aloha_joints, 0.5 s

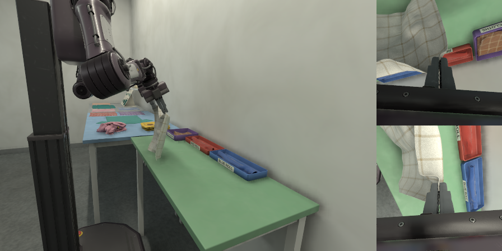R joints 4 42 -59 136 20 -85 -35, 348 -82 244, 48 6 -87, 87 -12 47, 2. L joints -16 6 -13 133 -82 -89 -108, 346 93 243, 44 -8 -89, 40 91 11, 2. Torso joints 872. Base. Camera 74 -933 365, 41 89 -21, 91 -42 3
[-0.276, 0.108, -0.219, 2.326, -1.434, -1.556, -1.892, 0.02, 0.061, 0.734, -1.030, 2.375, 0.344, -1.479, -0.615, 0.02, 0.872, 0.000, 0.000, 0.000]

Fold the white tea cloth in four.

[-0.300, -0.092, -0.180, 2.360, -1.230, -1.771, -2.624, 0.00, 0.040, 0.619, -0.886, 2.396, 0.341, -1.673, -0.635, 0.00, 0.871, 0.000, 0.000, 0.000]
